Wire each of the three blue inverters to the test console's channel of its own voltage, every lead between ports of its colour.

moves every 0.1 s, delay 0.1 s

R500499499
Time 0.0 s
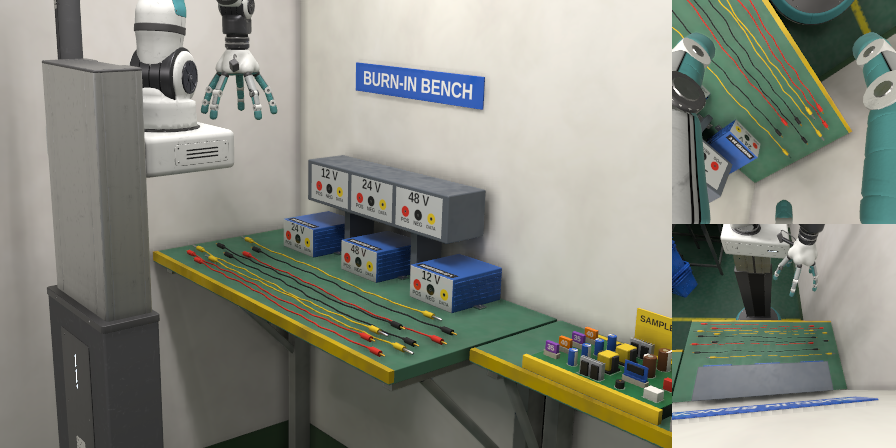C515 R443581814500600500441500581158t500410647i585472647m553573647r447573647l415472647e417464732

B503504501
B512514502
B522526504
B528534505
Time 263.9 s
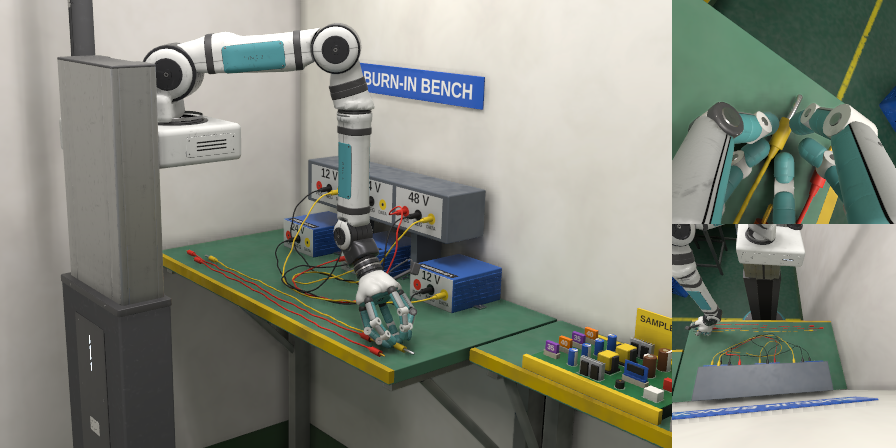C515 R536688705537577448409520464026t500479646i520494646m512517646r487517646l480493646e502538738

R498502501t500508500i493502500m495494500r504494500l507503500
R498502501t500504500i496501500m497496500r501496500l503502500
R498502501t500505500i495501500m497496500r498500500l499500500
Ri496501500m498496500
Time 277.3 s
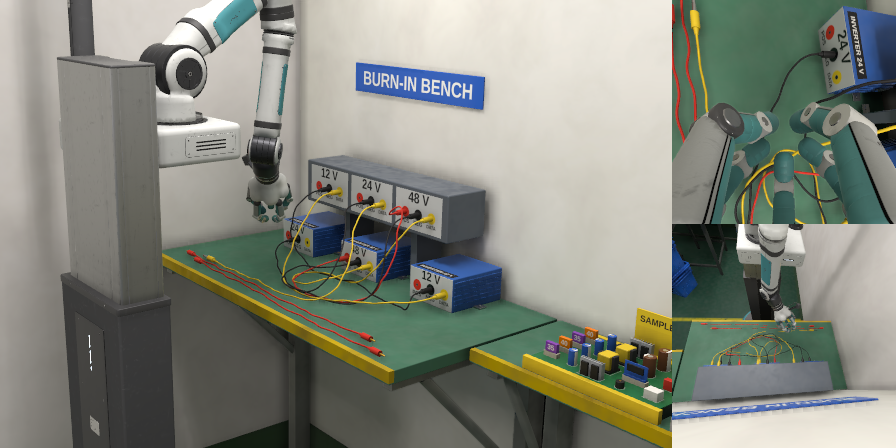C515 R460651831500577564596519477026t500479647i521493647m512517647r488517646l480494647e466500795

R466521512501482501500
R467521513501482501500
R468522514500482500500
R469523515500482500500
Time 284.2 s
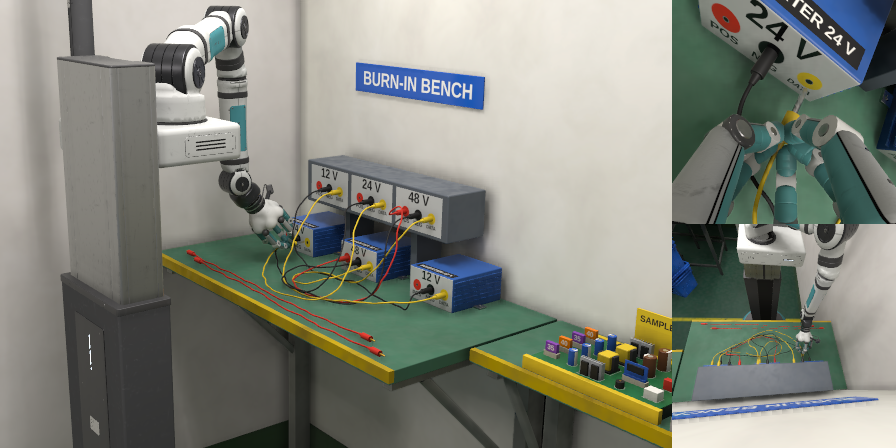C515 R471680867553576539537520409007t500489646i510497645m507509645r494512646l489494646e435531829

R500499499
hold
R500499499500501500500
R502499500501502499500
R503498501501502499500
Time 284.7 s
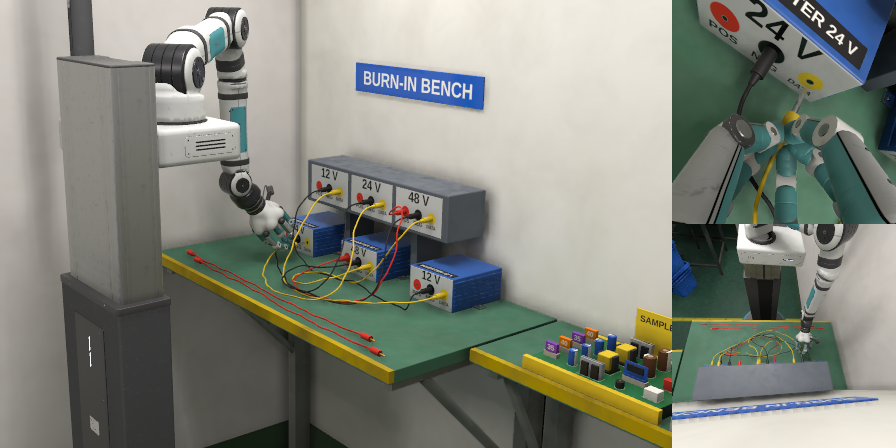C515 R472680867553576538537520409007t500489646i510497645m507509645r494512646l489494646e435532829

R504498502
R505499503500501500500
R506499503
R508499504
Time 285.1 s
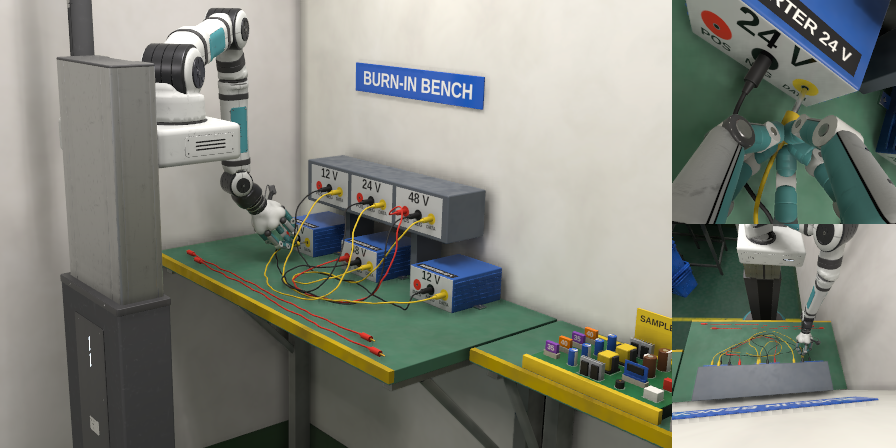C515 R473680868554575538535520409007t500489646i510497645m507509645r494512646l489494646e435533829

R509499505
R509499505
R509498506
R509498506
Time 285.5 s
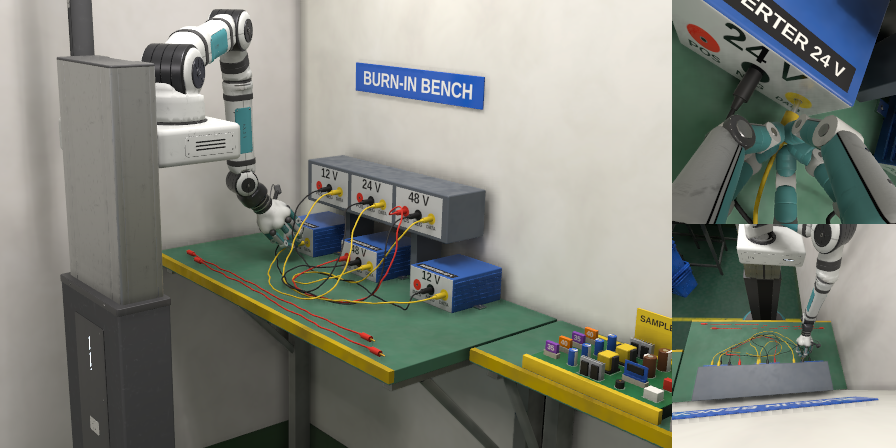C515 R477680871554575537535520409007t500490646i510497645m506509645r494512646l490494645e438533828

R508497506
R508496505
R507496504
hold
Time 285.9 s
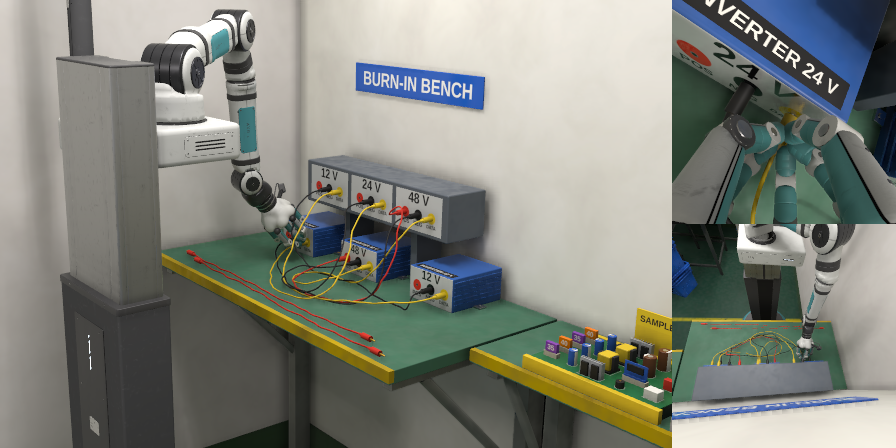C515 R480680873554575537535520408007t500490646i510497645m506509645r494511646l488495646e440533828

R503497502
R500499499500500500500
hold
hold
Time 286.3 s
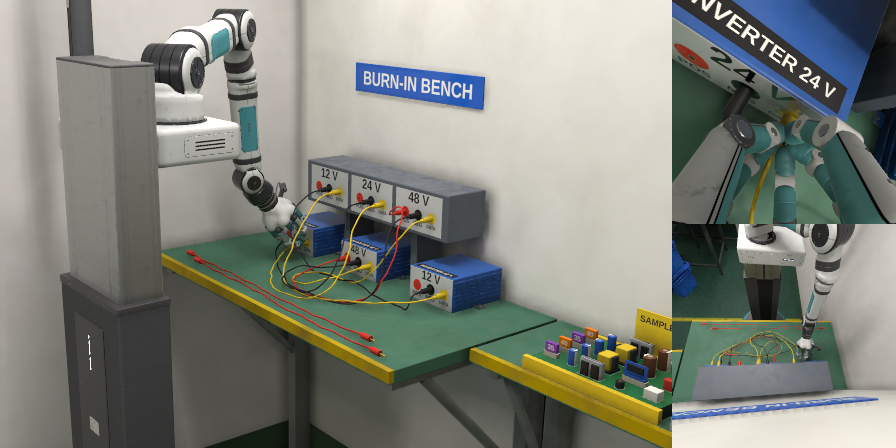C515 R480680873554576537535520408007t500490646i510497645m506509645r493511646l487495646e440533828

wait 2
R504497502501500499500
R506496504502500498500
R508495506
R509495507
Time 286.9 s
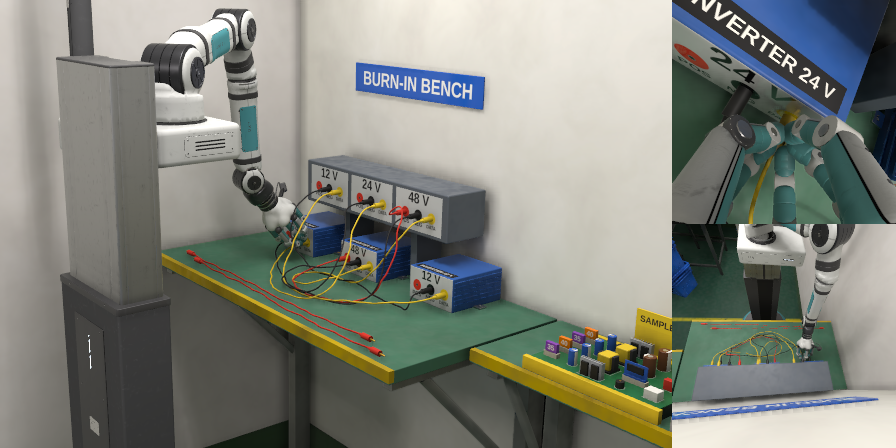C515 R480680873554575537535520409007t500490645i510497645m506509645r492512646l486495647e440533828

hold
R508497506
Rm499496498r507492495
hold
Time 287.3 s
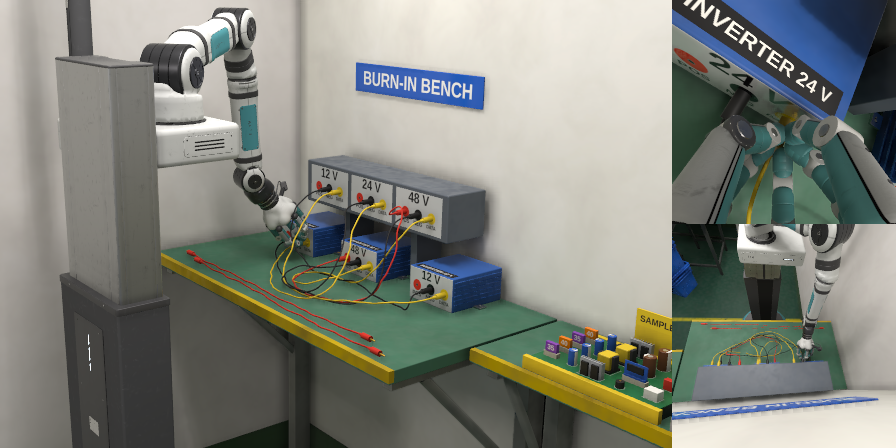C515 R481679874554576537535520409008t500490645i510498645m503508644r489513647l483496648e440532827

hold
R506499504t500499499i498500499m502499500r505495496l508501496
R503500502t500493501i505498501m506505502r502500498l502499498
R501501500t500489501i509496501m509508502r499504499l497498499
R499502498i509497501m508508502r498504499
R495502496r498504500l496498499
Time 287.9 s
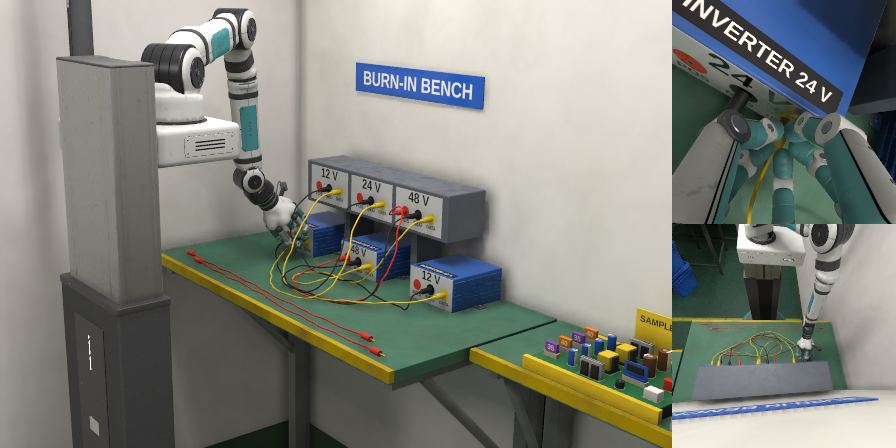C515 R481679874554575538535520409016t500484646i513496645m508512645r489514646l483495647e440533828

R492499494i508497503l497499500
R488493492500497500500l499499500
R484488491500494500500i501499500
R479487491500490500500
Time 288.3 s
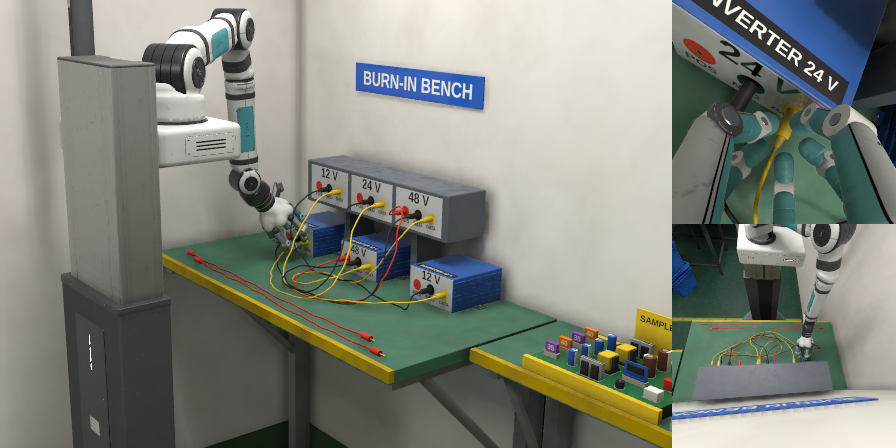C515 R478679872554574539537521409027t500479646i521493647m513517647r488517646l479493646e438532828

R475489492500486500500
R474491493500483500500r500499500
R474493494500482500500
R475495494500482500500
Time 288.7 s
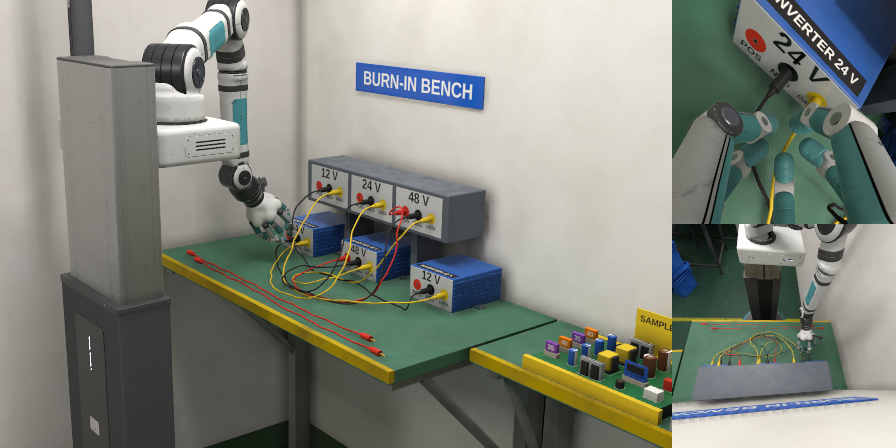C515 R467674869545575549554520419027t500479646i520493646m513517647r487517646l480493646e436526827

R475495494500482501500
R475496495500482501500
R476497495500482500500
R476498495500482500500
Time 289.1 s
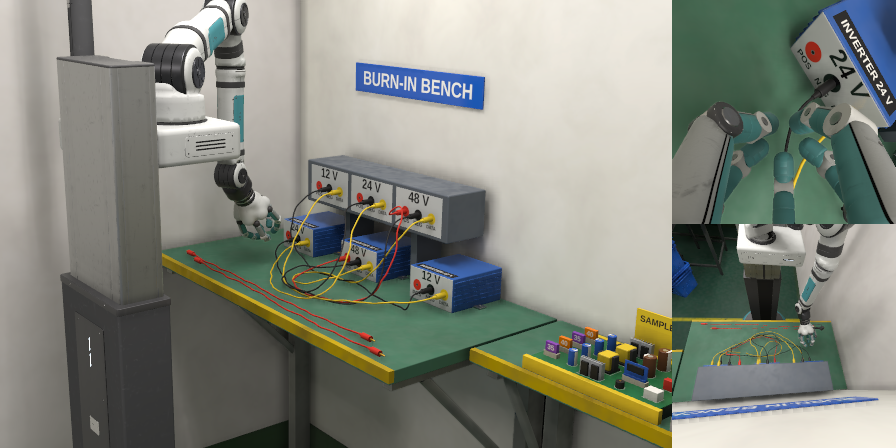C515 R455672868530575559574520436026t500479646i520493646m513517647r487517646l480493646e435524826

R476498495499482501500
R476498496499482501500
R477499496500482500500
R477500495500482500500
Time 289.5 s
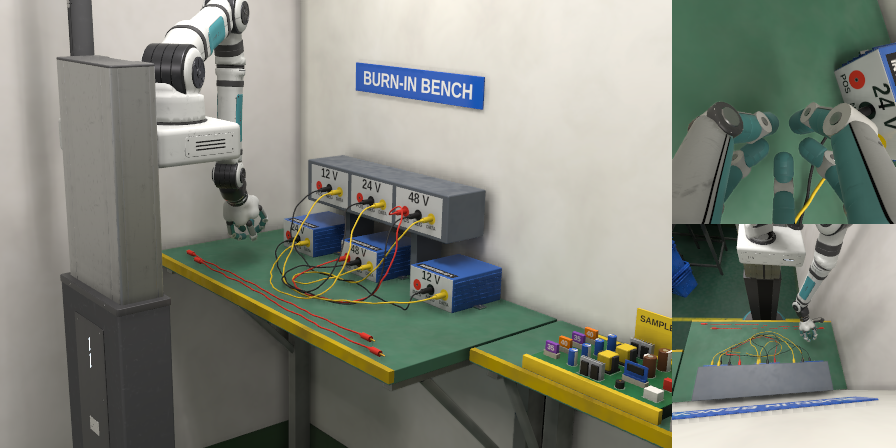C515 R444672866513576564589520459026t500479646i520493646m513517647r487517646l480493646e436523826

R477500495500482500500
R477500496500482500500
R476500496500482501500
R476501496500482501500
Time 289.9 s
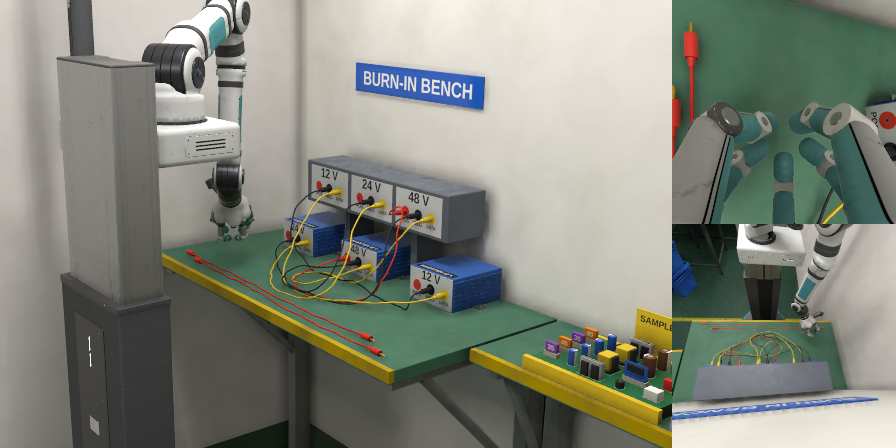C515 R433672865496576565597519485026t500479646i520493646m513517647r487517646l480493646e436523826

R477501496500481500500
R477502496499481500500
R478502496499482500500
R479502496500484500500
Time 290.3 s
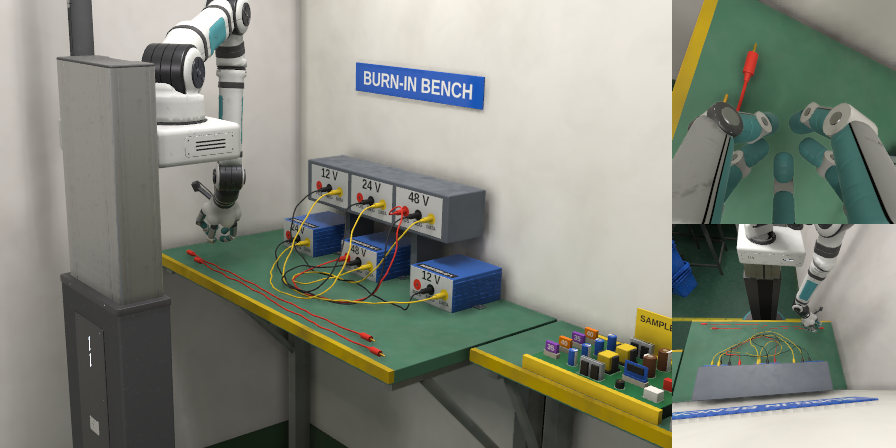C515 R422673864478576561597519512026t500479646i520493646m513517647r487517646l480493646e436524826

R480502496500485500500
R485501497500488500500
R490501497500492501500
R495500498500496501500
